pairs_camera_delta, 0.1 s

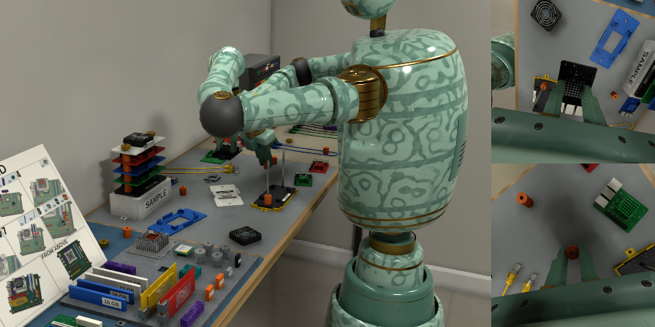R 63 -4 1903, 27 78 57, 71 24 -67, 19. L -48 -43 1581, -1 94 35, -92 -14 35, 27. Base. Camera 698, 1 -94 -34

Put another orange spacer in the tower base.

R: position x=+2 y=-34 z=-17 rotation rx=+0.0 ry=-0.6 rz=-0.4 grip=-5 | L: position x=+0 y=+0 z=+0 grip=-6 | base forward=+0 left=+0 turn_left=+0.0
